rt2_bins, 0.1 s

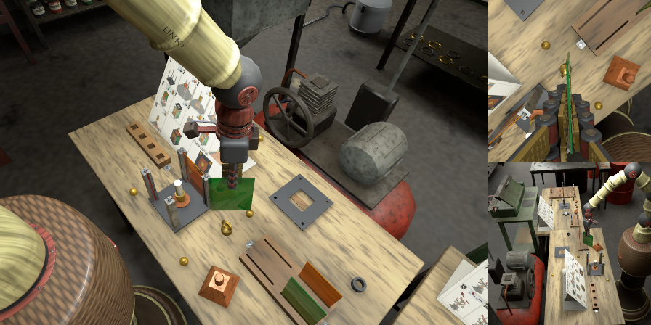R 452 -190 286, 0 -1 -100, -77 -64 0, 2. Camera 139 -424 863, 51 34 -79, 61 -79 6

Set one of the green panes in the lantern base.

0 125 144 137 128 129 153 255
